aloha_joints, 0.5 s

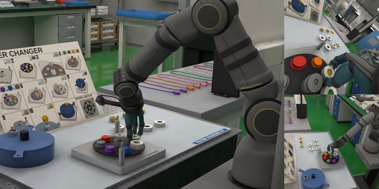R joints -28 24 -18 114 -42 47 115, 466 -21 60, 1 0 -100, 28 -96 0, 29, tips 12 18 104, 20 60 105, 4 59 104. Torso joints 501. Base. Camera -357 995 537, 60 -76 -26, -78 -63 4
[-0.490, 0.417, -0.320, 1.987, -0.727, 0.828, 2.009, 0.37, 0.012, 0.018, 0.104, 0.020, 0.060, 0.105, 0.004, 0.059, 0.104, 0.501, 0.000, 0.000, 0.000]

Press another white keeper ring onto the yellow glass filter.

[-0.488, 0.445, -0.319, 1.984, -0.727, 0.814, 2.018, 0.18, 0.016, 0.053, 0.090, 0.018, 0.042, 0.100, 0.004, 0.044, 0.099, 0.500, 0.000, 0.000, 0.000]
